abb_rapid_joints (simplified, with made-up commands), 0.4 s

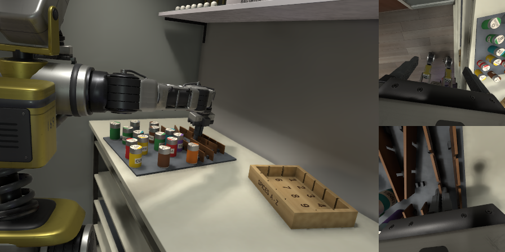R joints 79 51 -82 35 -87 77 -44, 552 -522 36, 16 8 -98, 46 -89 0, 4. L joints 117 20 -91 93 -64 97 -106, 402 37 272, 0 0 -100, 0 -100 0, 110. Torso joints 393. Base. Camera -685 -275 444, 95 -16 -27, -14 -99 10
T_ROB_R: MoveAbsJ [79.1,51.0,-81.7,35.3,-86.8,77.0,-44.2], v10, fine, tool0;
T_ROB_R: g_MoveTo 3.8;
T_ROB_L: MoveAbsJ [117.3,20.1,-91.4,92.5,-63.9,96.7,-106.3], v10, fine, tool0;
T_ROB_L: g_MoveTo 110.0;
Set_torso [393.1];
Set_base [0.0,0.0,0.0];

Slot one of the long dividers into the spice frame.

T_ROB_R: MoveAbsJ [82.2,53.0,-81.8,38.5,-87.6,80.0,-42.6], v80, fine, tool0;
T_ROB_R: g_MoveTo 0.0;
T_ROB_L: MoveAbsJ [117.3,20.1,-91.4,92.6,-63.9,96.7,-106.3], v10, fine, tool0;
